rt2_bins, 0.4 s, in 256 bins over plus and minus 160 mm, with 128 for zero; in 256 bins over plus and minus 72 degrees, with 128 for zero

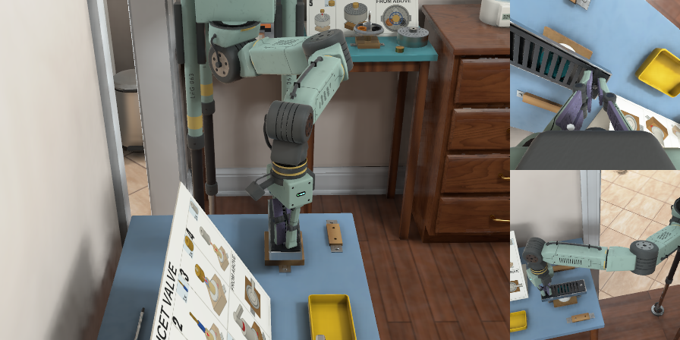R 839 149 910, 0 0 -100, 86 51 0, 8. Base. Camera 1890 156 1674, -86 -6 -51, -6 100 -1

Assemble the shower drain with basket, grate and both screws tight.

0 133 129 128 128 128 44 255 128 128 128
